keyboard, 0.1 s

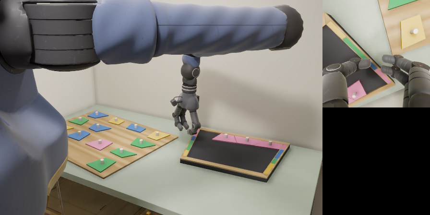R 105 543 1244, -3 100 2, -47 -3 88, 24, tips 0 -24 159, 15 23 160, -15 22 160. Base. Camera 600, 0 33 94, 100 0 0

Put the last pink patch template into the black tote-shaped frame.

> a30 s3 e1
